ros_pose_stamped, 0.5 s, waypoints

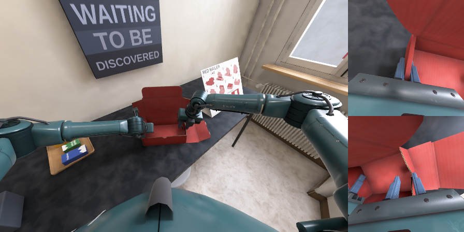R 528 -94 61, 23 22 -95, -4 -97 -23, 32. L 553 115 22, 60 0 -80, 0 -100 0, 9. Base. Camera 110 -7 518, 74 -6 -67, -9 -100 0
right_pose: {position: {x: 0.5279, y: -0.0940, z: 0.0611}, orientation: {x: -0.987, y: 0.031, z: -0.111, w: 0.113}}
right_gripper: {position: 0.0325}
left_pose: {position: {x: 0.5532, y: 0.1147, z: 0.0223}, orientation: {x: 0.949, y: 0.000, z: 0.315, w: 0.002}}
left_gripper: {position: 0.0091}
base: {forward: 0.0000, left: 0.0000, turn_left: 0.000}

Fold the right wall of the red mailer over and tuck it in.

right_pose: {position: {x: 0.5496, y: -0.0974, z: 0.0308}, orientation: {x: -0.946, y: 0.019, z: -0.324, w: 0.017}}
right_gripper: {position: 0.0016}
left_pose: {position: {x: 0.5537, y: 0.1129, z: 0.0179}, orientation: {x: 0.946, y: -0.005, z: 0.325, w: 0.005}}
left_gripper: {position: 0.0000}
base: {forward: 0.0002, left: -0.0001, turn_left: 0.000}
